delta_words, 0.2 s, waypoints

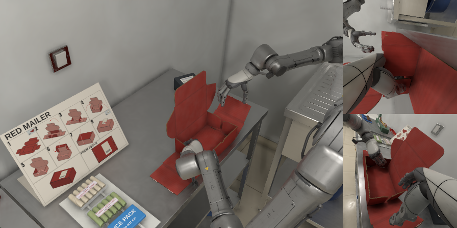R 276 838 1087, -1 100 -10, -99 -2 -13, 84, tips 10 1 134, 25 102 135, 7 100 136, -11 102 131. L 61 966 910, -44 65 62, -73 14 -67, 0, tips 17 -41 134, 24 -54 135, 7 -56 135, -11 -58 132. Base. Camera 1001, 0 64 77, 100 -1 0

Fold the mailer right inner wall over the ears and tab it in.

R right 11 up 1 away 25 tipnear 1 ccw 9 tipleft 3t500499500i500498500m500500500r500500500 L left 1 down 4 away 1 tipaway 0 open 1t498487496i498508497m500503498r500506497 B500500500
